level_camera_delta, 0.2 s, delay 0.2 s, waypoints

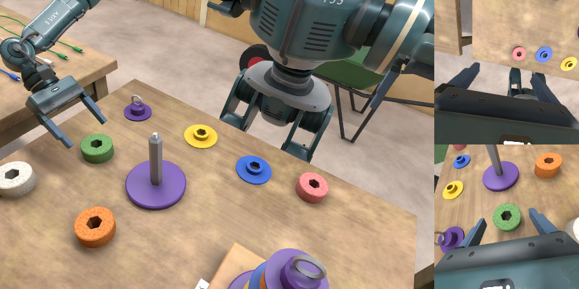R -246 499 495, 67 64 -37, -48 1 -87, 92. L 372 264 375, 0 100 0, -86 0 50, 110. Base. Camera 567, 10 71 70, 99 -14 0

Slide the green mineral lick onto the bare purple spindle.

R520543492500499501499 L499500500 B499500500
